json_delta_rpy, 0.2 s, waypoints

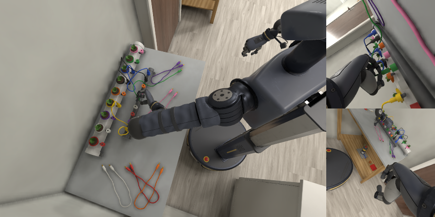R 307 -281 139, 0 0 -100, 34 94 0, 12, tips 18 28 107, 18 66 108, 6 44 74, -10 41 66, -21 39 60. L 476 440 100, 64 75 -17, -76 64 -1, 0, tips 15 -38 105, 19 -53 107, 7 -44 63, -10 -41 57, -21 -41 51. Base. Camera -9 483 1106, 30 -13 -94, -54 -84 -5

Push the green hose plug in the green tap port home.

{"right": {"position": {"x": 1.0, "y": 1.1, "z": 0.3}, "rotation": {"roll": -0.1, "pitch": 0.1, "yaw": 0.0}, "thumb": {"thumb_x": 0.0, "thumb_y": -0.2, "thumb_z": 0.0}, "index": {"index_x": 0.0, "index_y": 0.0, "index_z": -0.1}, "middle": {"middle_x": 0.0, "middle_y": 0.0, "middle_z": 0.1}, "ring": {"ring_x": 0.0, "ring_y": 0.1, "ring_z": -0.4}, "little": {"little_x": 0.2, "little_y": 0.0, "little_z": 0.0}}, "left": {"position": {"x": -3.0, "y": 4.4, "z": -12.1}, "rotation": {"roll": 0.2, "pitch": 0.5, "yaw": 0.0}, "thumb": {"thumb_x": 5.4, "thumb_y": -17.7, "thumb_z": -11.0}, "index": {"index_x": 4.2, "index_y": 16.9, "index_z": -11.6}, "middle": {"middle_x": 0.0, "middle_y": -1.0, "middle_z": -0.6}, "ring": {"ring_x": -1.0, "ring_y": -0.9, "ring_z": -0.7}, "little": {"little_x": 0.4, "little_y": -0.1, "little_z": -0.2}}}
